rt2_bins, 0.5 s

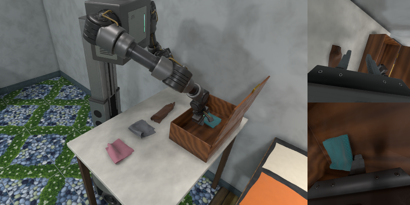R 546 34 29, 19 35 -92, -36 -84 -40, 0. L 344 189 181, 53 10 -84, 83 -27 49, 45. Base. Camera 563 -957 822, -27 78 -57, 94 35 4

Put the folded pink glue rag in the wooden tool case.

0 136 147 128 122 131 128 254 128 128 128 128 128 128 150 128 128 128
